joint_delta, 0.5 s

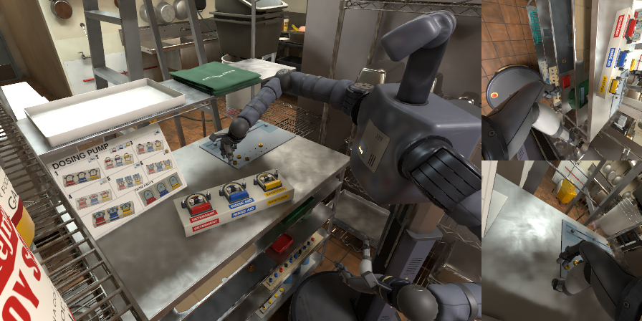R joints 91 52 -111 102 55 -91 124, 540 -355 100, -1 0 -100, 37 -93 0, 34, tips 15 22 125, 24 70 126, 6 71 126, -10 40 66, -21 39 59. L joints -53 23 28 138 91 -79 61, 193 176 102, -13 -99 -5, -51 3 86, 96, tips 15 12 123, 21 -106 124, 4 -106 125, -13 -107 122, -28 -104 102. Torso joints 781. Base. Camera 531 671 771, -4 -83 -56, -100 6 -1

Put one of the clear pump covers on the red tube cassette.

R470444511215533597375495t500503500i500499500m500498500r500500499l500500500 L500501501501501500502500 T499 B500500500
